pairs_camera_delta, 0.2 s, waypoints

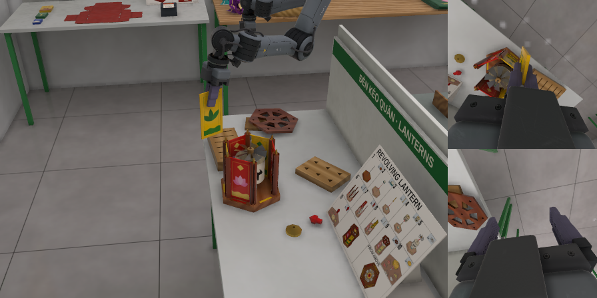R 120 -499 2294, 2 84 54, -10 -53 84, 94. L -46 -153 1556, -20 89 40, -56 -44 70, 8. Base. Camera 1080, -2 -84 -54

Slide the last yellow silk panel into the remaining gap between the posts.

R: position x=+0 y=+0 z=+0 | L: position x=+25 y=+23 z=-31 rotation rx=-0.3 ry=-4.3 rz=-2.6 grip=-2 | base forward=+0 left=+0 turn_left=+0.0
